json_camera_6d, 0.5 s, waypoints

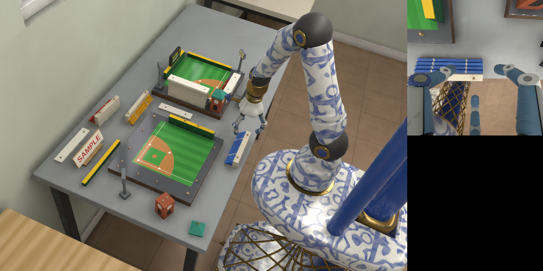R 161 -35 1443, -11 66 75, 77 -42 48, 80, tips 0 -48 147, 42 24 146, -42 24 146. Base. Camera 1934, 12 -66 -74
{"arm": {"position": [0.161, -0.035, 1.443], "rotation": [-0.633, -0.626, 0.456, 0.766, -0.422, 0.485], "gripper": 0.080, "thumb": [0.000, -0.048, 0.147], "index": [0.042, 0.024, 0.146], "middle": [-0.042, 0.024, 0.146]}, "base": [0.000, 0.000, 0.000]}

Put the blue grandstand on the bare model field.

{"arm": {"position": [0.147, -0.021, 1.425], "rotation": [-0.990, -0.018, -0.138, -0.078, -0.750, 0.657], "gripper": 0.080, "thumb": [0.000, -0.048, 0.147], "index": [0.041, 0.024, 0.146], "middle": [-0.041, 0.024, 0.146]}, "base": [0.000, 0.000, 0.000]}
